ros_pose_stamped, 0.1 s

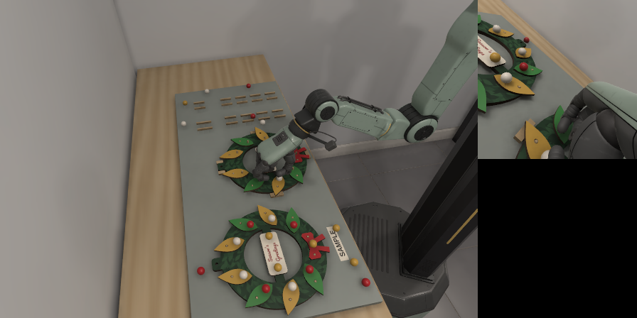R 521 285 902, 6 4 -100, 81 58 7, 11, tips 22 35 127, 23 78 130, 8 53 89, -14 48 79. Base. Camera 410 901 1636, 23 -65 -72, -95 -30 -3
pose: {position: {x: 0.5210, y: 0.2847, z: 0.9025}, orientation: {x: 0.456, y: 0.889, z: 0.031, w: 0.017}}
gripper: {position: 0.0111}
thumb: {thumb_x: 0.0218, thumb_y: 0.0352, thumb_z: 0.1267}
index: {index_x: 0.0235, index_y: 0.0783, index_z: 0.1304}
middle: {middle_x: 0.0080, middle_y: 0.0525, middle_z: 0.0895}
ring: {ring_x: -0.0136, ring_y: 0.0483, ring_z: 0.0795}
base: {forward: 0.0000, left: 0.0000, turn_left: 0.000}

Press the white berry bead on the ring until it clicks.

pose: {position: {x: 0.5211, y: 0.2850, z: 0.8960}, orientation: {x: 0.457, y: 0.889, z: 0.031, w: 0.018}}
gripper: {position: 0.0138}
thumb: {thumb_x: 0.0228, thumb_y: 0.0322, thumb_z: 0.1307}
index: {index_x: 0.0231, index_y: 0.0784, index_z: 0.1303}
middle: {middle_x: 0.0080, middle_y: 0.0526, middle_z: 0.0891}
ring: {ring_x: -0.0136, ring_y: 0.0484, ring_z: 0.0791}
